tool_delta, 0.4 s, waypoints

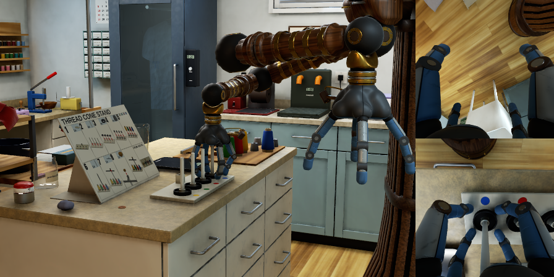R 18 482 2066, 0 100 0, -92 0 -38, 77, tips 0 -48 179, 44 0 179, 0 48 179, -44 0 179. L 335 279 1265, 0 100 0, 18 0 98, 195, tips 0 110 179, 110 0 179, 0 -110 179, -110 0 179. Base. Camera 1376, 0 17 99, 100 0 0

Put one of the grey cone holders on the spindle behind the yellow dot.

R494495447500500500495t500502500i501500500m500498500r499500500 L500500500500500500500 B500500500
